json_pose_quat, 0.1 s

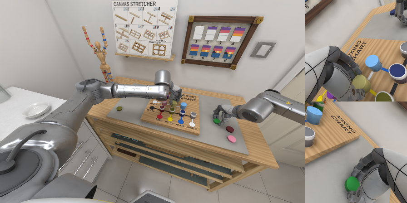R 628 -231 30, 2 1 -100, 97 26 2, 32, tips 14 23 134, 25 72 135, 7 71 136, -11 44 69. L 667 43 74, 2 -1 -100, -86 50 -2, 31, tips 14 -24 134, 26 -72 135, 7 -72 135, -11 -47 60. Base. Camera 135 24 534, 71 22 -67, 30 -95 0
{"right": {"position": [0.628, -0.231, 0.030], "rotation": [0.005, 0.609, 0.793, 0.009], "gripper": 0.032, "thumb": [0.014, 0.023, 0.134], "index": [0.025, 0.072, 0.135], "middle": [0.007, 0.071, 0.136], "ring": [-0.011, 0.044, 0.069]}, "left": {"position": [0.667, 0.043, 0.074], "rotation": [0.009, -0.499, 0.867, -0.009], "gripper": 0.031, "thumb": [0.014, -0.024, 0.134], "index": [0.026, -0.072, 0.135], "middle": [0.007, -0.072, 0.135], "ring": [-0.011, -0.047, 0.060]}, "base": [0.000, 0.000, 0.000]}

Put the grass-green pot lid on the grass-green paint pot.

{"right": {"position": [0.629, -0.230, 0.058], "rotation": [0.007, 0.606, 0.796, 0.012], "gripper": 0.016, "thumb": [0.015, 0.036, 0.132], "index": [0.025, 0.067, 0.134], "middle": [0.007, 0.064, 0.134], "ring": [-0.011, 0.044, 0.066]}, "left": {"rotation": [0.008, -0.503, 0.864, -0.008], "thumb": [0.014, -0.025, 0.135], "index": [0.026, -0.073, 0.135], "middle": [0.007, -0.073, 0.135], "ring": [-0.011, -0.046, 0.061]}}
